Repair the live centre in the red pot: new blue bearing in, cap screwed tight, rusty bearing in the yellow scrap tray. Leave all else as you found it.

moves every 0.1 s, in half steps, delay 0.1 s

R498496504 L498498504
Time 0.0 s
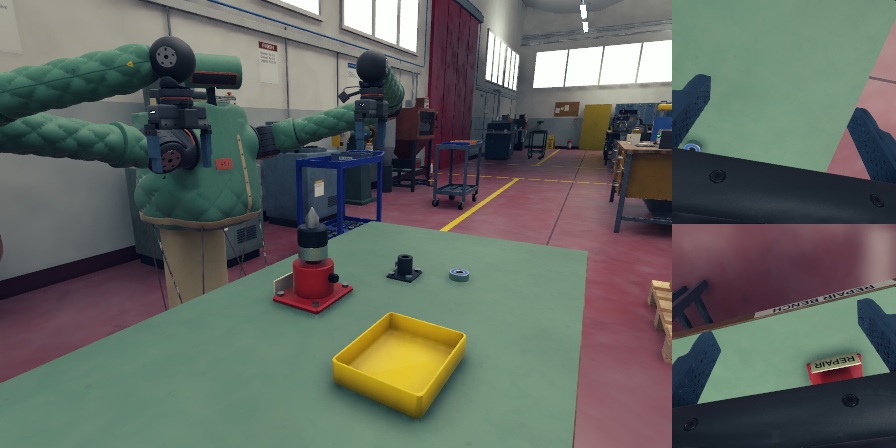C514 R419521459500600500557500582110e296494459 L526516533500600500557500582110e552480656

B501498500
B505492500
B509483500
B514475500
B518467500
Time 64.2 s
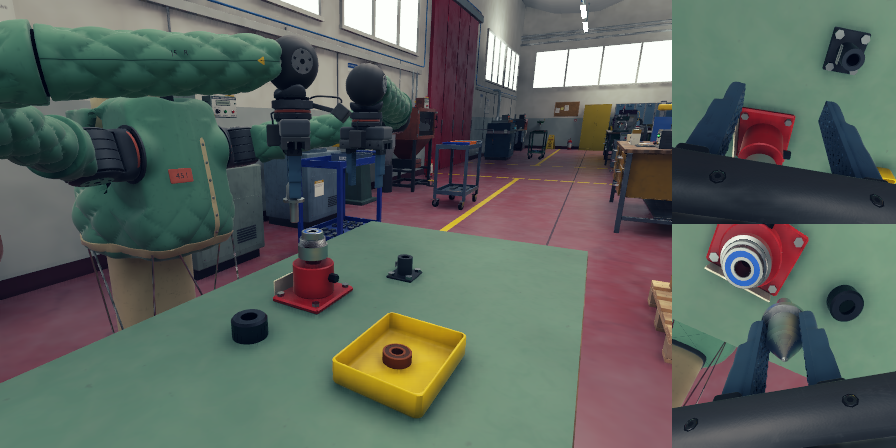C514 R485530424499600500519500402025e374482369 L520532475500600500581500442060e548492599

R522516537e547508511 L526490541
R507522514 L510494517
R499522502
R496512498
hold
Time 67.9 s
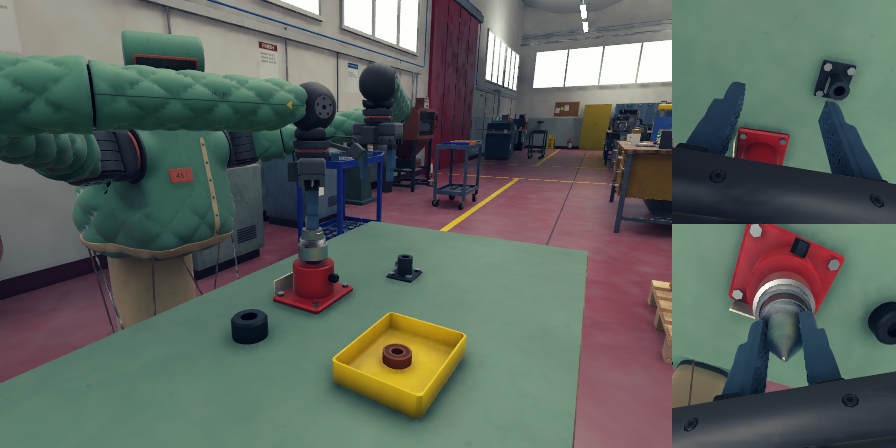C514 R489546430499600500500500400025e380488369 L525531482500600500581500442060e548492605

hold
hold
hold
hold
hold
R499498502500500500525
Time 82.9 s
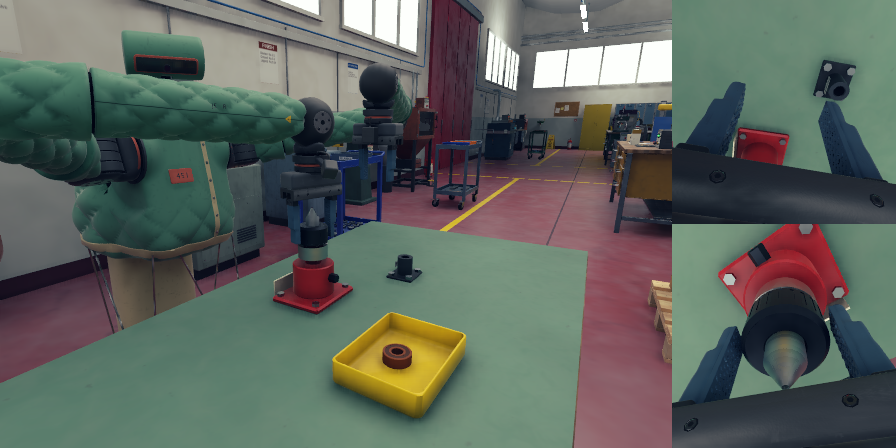C514 R489553430500600500423500437058e379488369 L525531482500600500581500442060e548492605

R499498502500592500500
R499498502500614500500e510486506
R499498502500616500500
R499498502500614500500e509488506
R499498502500618500500
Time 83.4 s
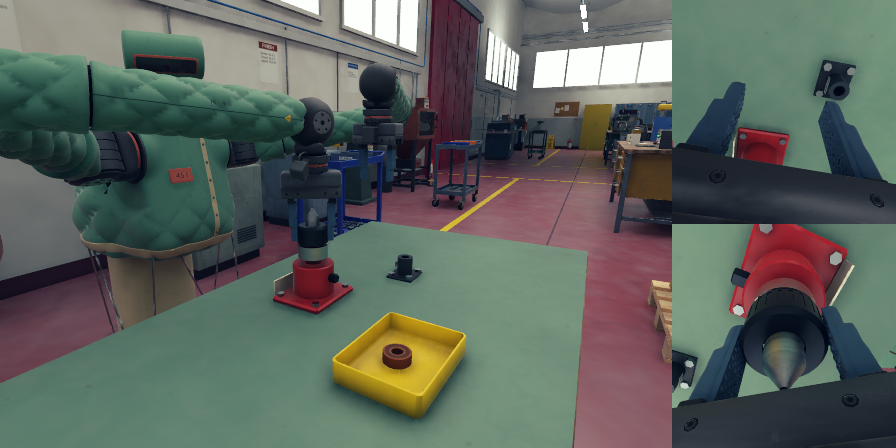C514 R489553430500600500401500517058e379484370 L525531482500600500581500442060e548492605

R499498502500616500500e510486506
R499498502500618500500
R499498502500618500500e513482510
R499498502500618500500
R499498502500614500500e511484509
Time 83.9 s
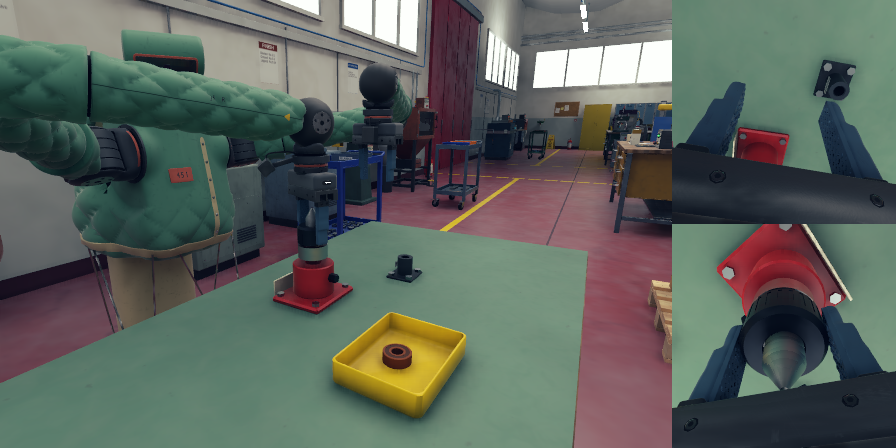C514 R489553431500600500465500594058e379479371 L525531482500600500581500442060e548492605

R499498502500616500500
R499498502500618500500e511482509
R499498502500618500500
R499498502500616500500e513480512
R499498502500618500500
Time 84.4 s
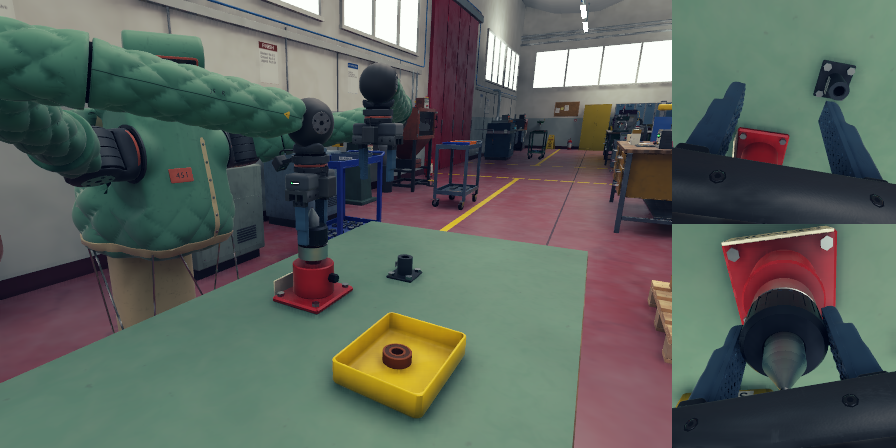C514 R489553431500600500563500578058e379473373 L525531482500600500581500442060e548492605

R499498502500618500500e513478512
R499498502500618500500
R499498502500616500500e514478512
R499498502500618500500
R499498502500616500500e515472517
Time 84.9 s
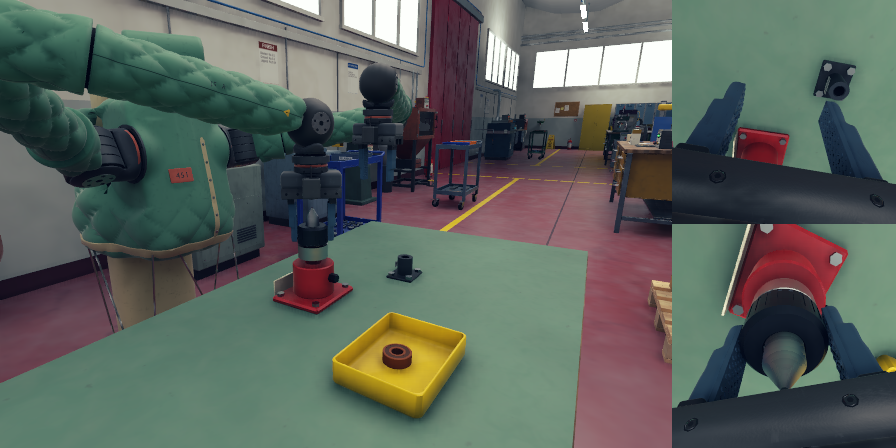C514 R489553431500600500599500484058e379466376 L525531482500600500581500442060e548492605

R499498502500608500500
R499498502500570500500
R499498502500528500500
hold
hold
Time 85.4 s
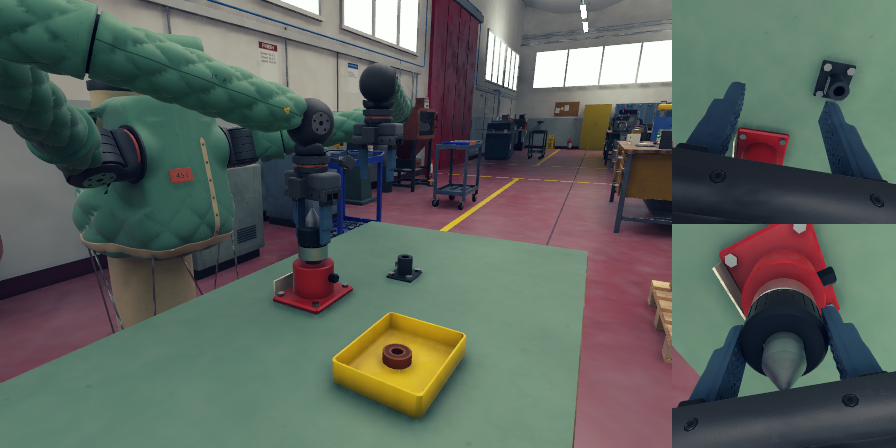C514 R489553430500600500571500429058e379461378 L525531482500600500581500442060e548492605

R497498501500500500500
hold
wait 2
R499498502500492500510
R499498502500480500500
R499498502500444500500
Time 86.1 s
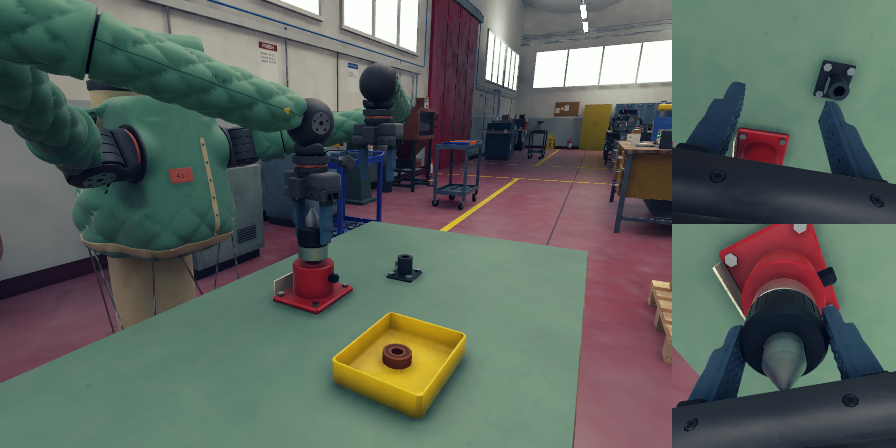C514 R489553431500600500575500433068e379462378 L525531482500600500581500442060e548492605

R499496502500408500500e511532489
R497496501500388500500
R499496502500386500500e511534489
R497498501500384500500
R499498502500384500500e512530492
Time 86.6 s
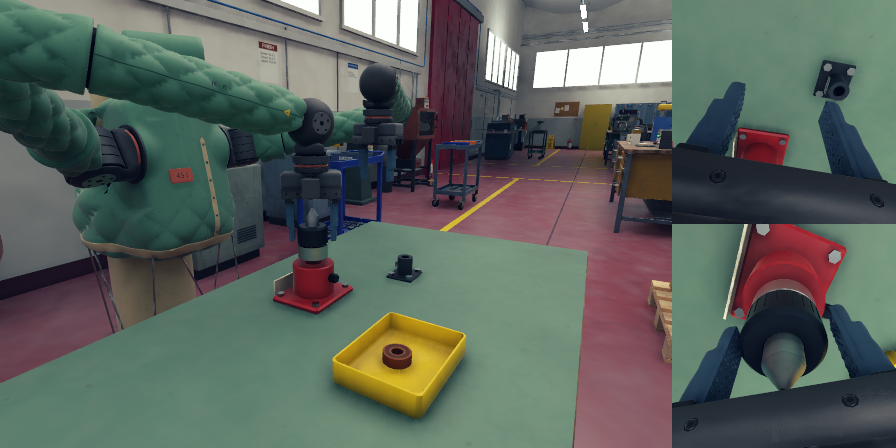C514 R489553431500600500598500521068e379469375 L525531482500600500581500442060e548492605

R497498501500384500500
R497496501500382500500e510532491
R497498501500384500500
R499498502500384500500e513530495
R499498502500386500500
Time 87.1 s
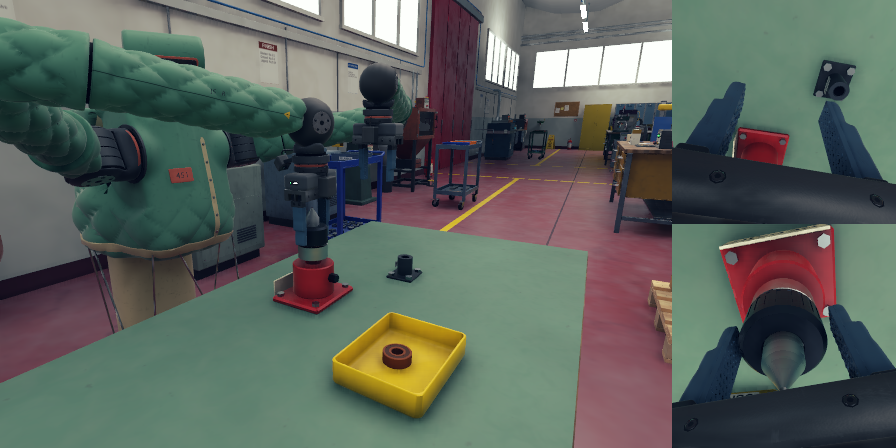C514 R489553431500600500531500595068e379476372 L525531482500600500581500442060e548492605

R499498502500384500500e511528494
R497498501498384499500
R497498501498382499500e510524496
R499498502500384500500
R499496502500382500500e510522497
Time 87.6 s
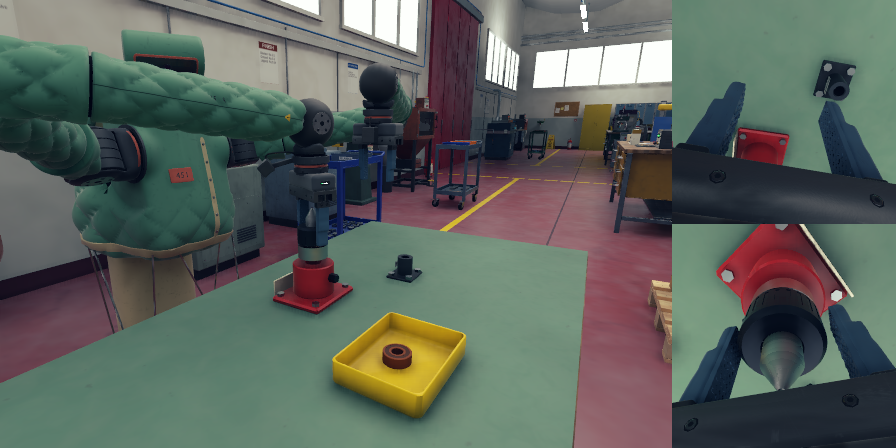C514 R489553431500600500434500575068e379482370 L525531482500600500581500442060e548492605

R498496499500382500500
R497498501500384500500e512522498
R497498501500386500500
R499496502498384499500e513522499
R499498502498382499500
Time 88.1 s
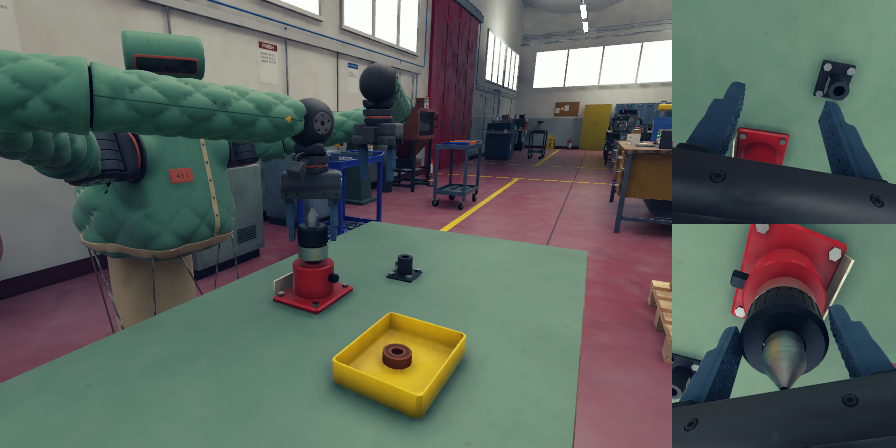C514 R489553431500600500402500481068e379486369 L525531482500600500581500442060e548492605

R499498502500392500480e512522498
R497498501500436500500
R497496501500490500500
R498498504500548500500
R498498504500592500500e509492504
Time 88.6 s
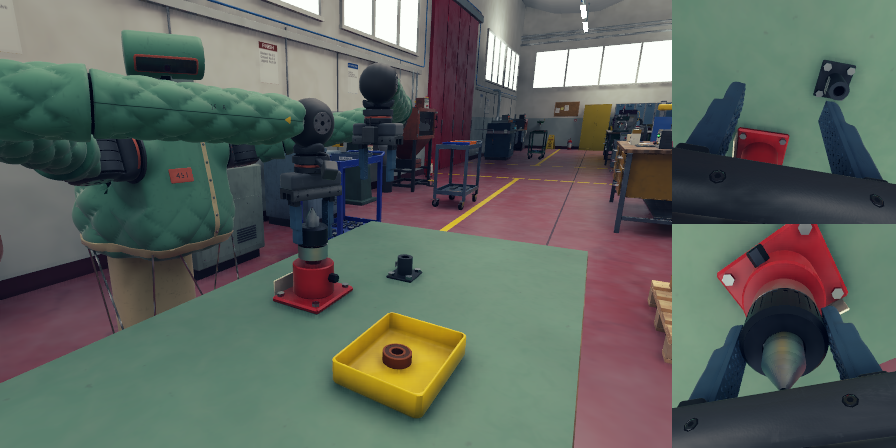C514 R489553430500600500415500447058e379488369 L525531482500600500581500442060e548492605

R498498504500614500500
R498498504500620500500e509486506
R498498504500618500500
R498498504500616500500e509486506
R498498504500618500500
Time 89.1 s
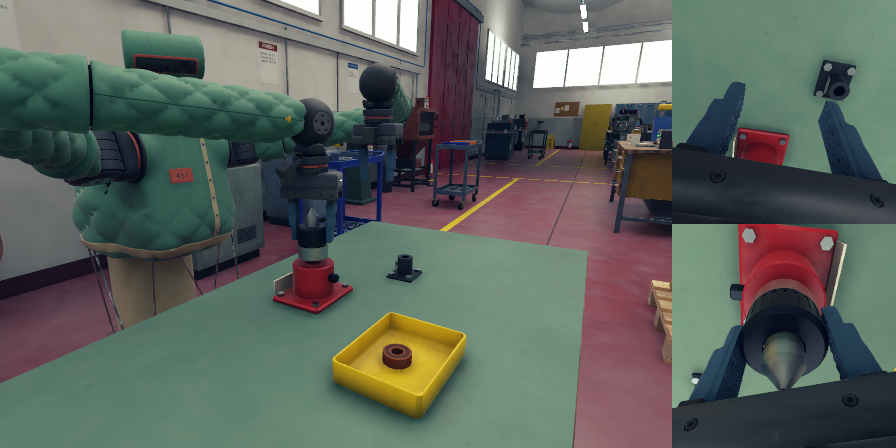C514 R489553430500600500411500545058e379484370 L525531482500600500581500442060e548492605

R498498504500620500500e511482509
R501498503500618500500
R501498503500616500500e510486506
R501498503500618500500
R499498502500618500500e510482508
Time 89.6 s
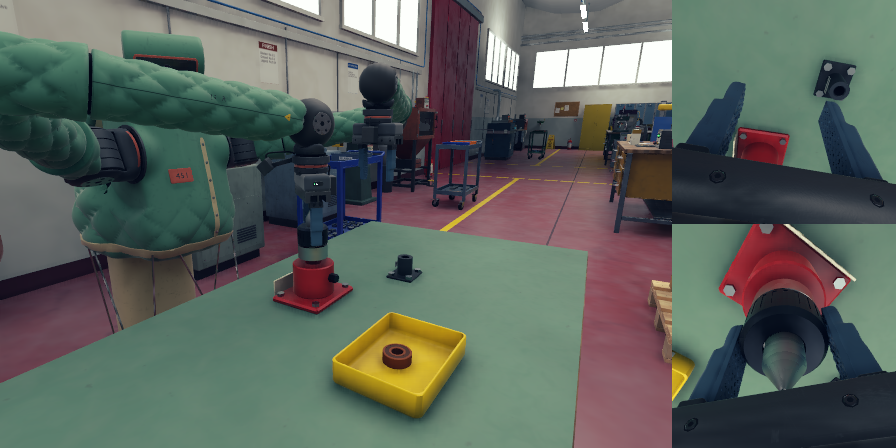C514 R489553430500600500495500600058e379479371 L525531482500600500581500442060e548492605

R499498502500616500500
R499498502500616500500e511478511
R501498503500616500500
R501498503500616500500
R499498502500618500500e513480512
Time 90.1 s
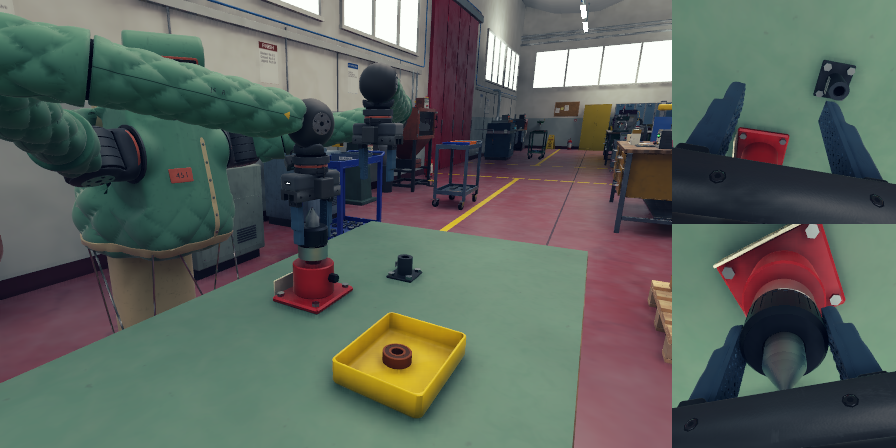C514 R489553431500600500584500554058e379472373 L525531482500600500581500442060e548492605

R499498502500616500500
R499498502500616500500e513480512
R499498502500618500500
R499498502500616500500e515476515
R499498502500608500500
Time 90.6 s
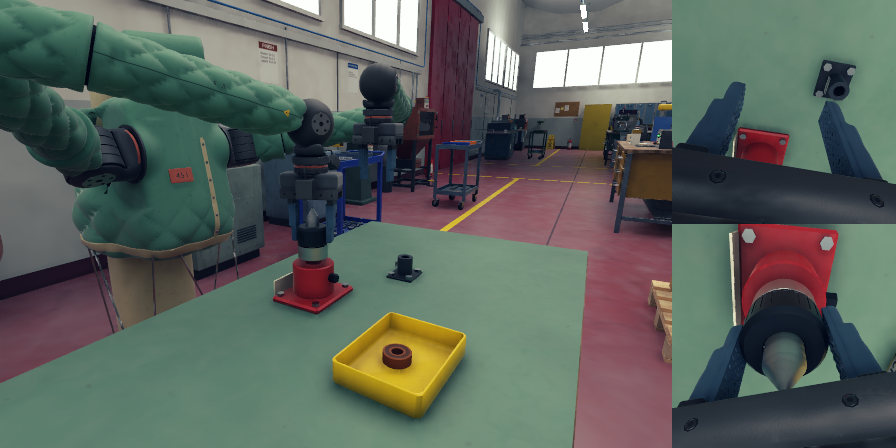C514 R489553431500600500589500455058e379465376 L525531482500600500581500442060e548492605

R499498502500572500500
hold
hold
hold
R497498501500500500500
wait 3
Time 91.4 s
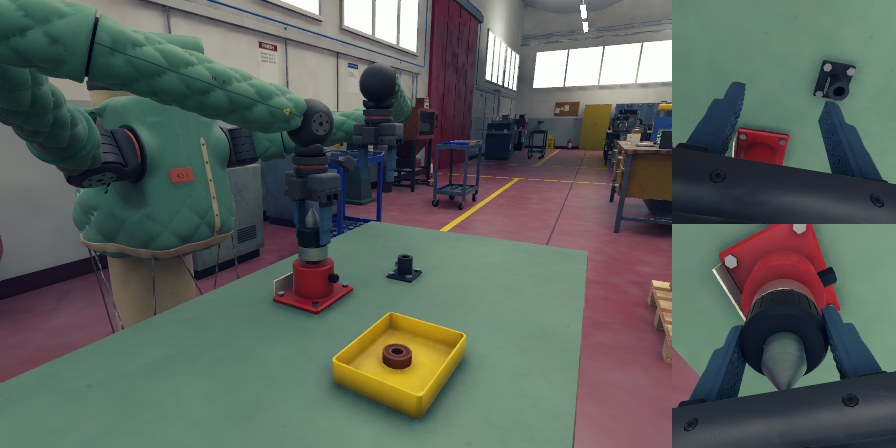C514 R489553431500600500571500429058e379463377 L525531482500600500581500442060e548492605

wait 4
R499498502500494500510
R499498502500482500500
R499498502500444500500
R499498502500408500500e511532489
R497498501500388500500
R497496501500384500500e510530491
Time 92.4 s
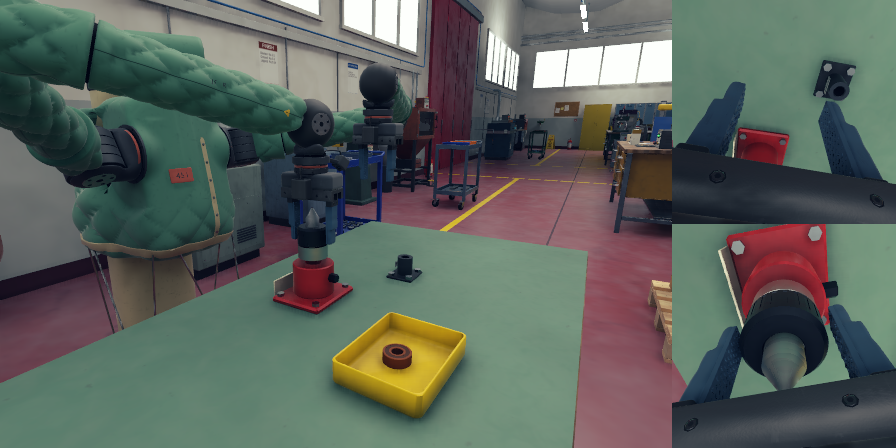C514 R489553431500600500595500469068e379468375 L525531482500600500581500442060e548492605

R497498501498384499500
R499496502498384499500
R499498502500384500500e512534492
R498498499499382502500
R497498501500384500500e511528494
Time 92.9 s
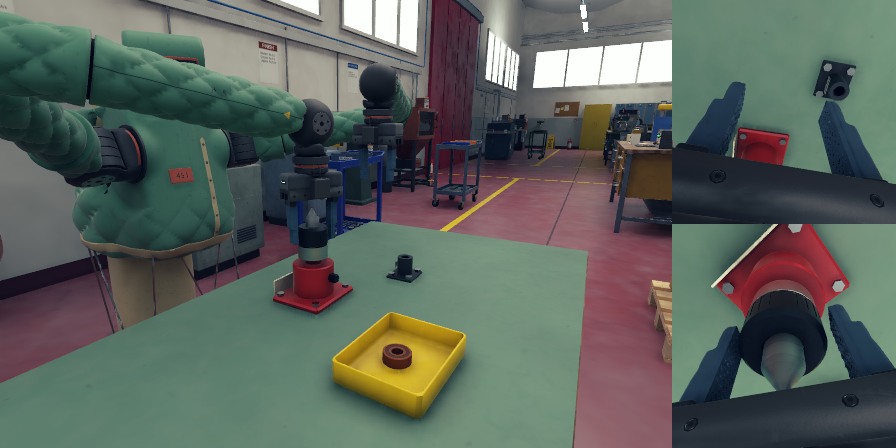C514 R489553431500600500574500567068e379474373 L525531482500600500581500442060e548492605

R497498501500384500500
R499496502500384500500e511528494
R499498502500384500500
R499496502500384500500e510526496
R497498501500384500500
